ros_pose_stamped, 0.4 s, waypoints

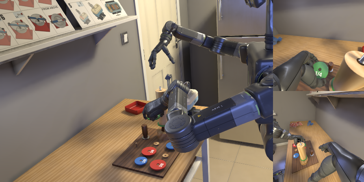R 478 -308 355, -29 41 -87, 81 58 1, 96, tips 15 -12 123, 21 106 124, 4 106 125, -13 107 122, -28 104 102. L 499 -51 172, 19 -48 -86, -93 -36 0, 39, tips 15 -10 124, 15 -83 125, 6 -45 63, -10 -42 56, -22 -41 51. Base. Camera 196 1092 751, 29 -89 -35, -96 -26 -12
right_pose: {position: {x: 0.4779, y: -0.3084, z: 0.3552}, orientation: {x: -0.441, y: -0.859, z: -0.121, w: 0.229}}
right_gripper: {position: 0.0960}
right_thumb: {thumb_x: 0.0150, thumb_y: -0.0121, thumb_z: 0.1231}
right_index: {index_x: 0.0211, index_y: 0.1057, index_z: 0.1242}
right_middle: {middle_x: 0.0040, middle_y: 0.1064, middle_z: 0.1253}
right_ring: {ring_x: -0.0125, ring_y: 0.1067, ring_z: 0.1216}
right_little: {little_x: -0.0281, little_y: 0.1044, little_z: 0.1022}
left_pose: {position: {x: 0.4986, y: -0.0511, z: 0.1720}, orientation: {x: 0.795, y: -0.544, z: 0.222, w: 0.151}}
left_gripper: {position: 0.0390}
left_thumb: {thumb_x: 0.0151, thumb_y: -0.0096, thumb_z: 0.1242}
left_index: {index_x: 0.0146, index_y: -0.0826, index_z: 0.1252}
left_middle: {middle_x: 0.0062, middle_y: -0.0448, middle_z: 0.0633}
left_ring: {ring_x: -0.0103, ring_y: -0.0419, ring_z: 0.0561}
left_little: {little_x: -0.0217, little_y: -0.0412, little_z: 0.0514}
base: {forward: 0.0000, left: 0.0000, turn_left: 0.000}

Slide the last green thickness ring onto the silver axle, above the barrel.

right_pose: {position: {x: 0.4778, y: -0.3084, z: 0.3549}, orientation: {x: -0.442, y: -0.859, z: -0.121, w: 0.229}}
right_thumb: {thumb_x: 0.0149, thumb_y: -0.0120, thumb_z: 0.1231}
right_middle: {middle_x: 0.0039, middle_y: 0.1063, middle_z: 0.1253}
right_ring: {ring_x: -0.0126, ring_y: 0.1067, ring_z: 0.1216}
right_little: {little_x: -0.0281, little_y: 0.1043, little_z: 0.1022}
left_pose: {position: {x: 0.4953, y: -0.0600, z: 0.3088}, orientation: {x: 0.774, y: -0.575, z: 0.211, w: 0.159}}
left_gripper: {position: 0.0236}
left_thumb: {thumb_x: 0.0160, thumb_y: -0.0261, thumb_z: 0.1225}
left_index: {index_x: 0.0160, index_y: -0.0668, index_z: 0.1234}
left_middle: {middle_x: 0.0062, middle_y: -0.0449, middle_z: 0.0633}
left_ring: {ring_x: -0.0101, ring_y: -0.0418, ring_z: 0.0563}
left_little: {little_x: -0.0211, little_y: -0.0410, little_z: 0.0520}
base: {forward: -0.0001, left: -0.0001, turn_left: 0.000}
